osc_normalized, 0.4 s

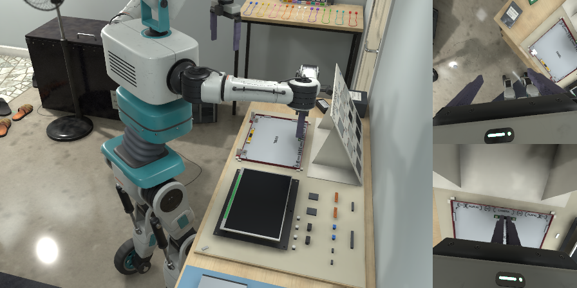R 500 -306 67, -1 0 -100, -82 -57 1, 7. L 475 119 313, 0 0 -100, 0 -100 0, 128. Base. Camera -660 -1162 1003, 53 62 -58, 77 -64 1

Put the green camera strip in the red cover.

[0.045, -0.022, -0.128, 0.000, 0.000, 0.000, 0.93, 0.000, 0.000, 0.000, 0.000, 0.000, 0.000, -1.00, 0.000, 0.000, 0.000]
